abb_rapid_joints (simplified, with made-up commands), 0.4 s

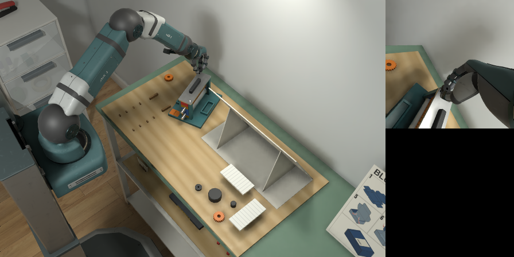R joints -19 59 82 2 -9, 694 227 157, 4 -8 -100, 90 44 0, 18, tips 15 29 125, 22 62 125, 4 61 125. Torso joints 855. Base. Camera -62 -895 1467, 33 52 -78, 83 -56 -2
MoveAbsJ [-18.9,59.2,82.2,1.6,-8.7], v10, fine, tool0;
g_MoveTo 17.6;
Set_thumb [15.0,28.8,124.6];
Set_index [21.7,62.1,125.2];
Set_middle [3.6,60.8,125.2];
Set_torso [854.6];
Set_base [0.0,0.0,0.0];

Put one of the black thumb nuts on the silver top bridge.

MoveAbsJ [-18.9,59.6,81.9,1.5,-8.7], v10, fine, tool0;
g_MoveTo 2.3;
Set_thumb [16.7,42.1,121.3];
Set_index [21.0,53.0,122.4];
Set_middle [4.0,56.8,123.2];
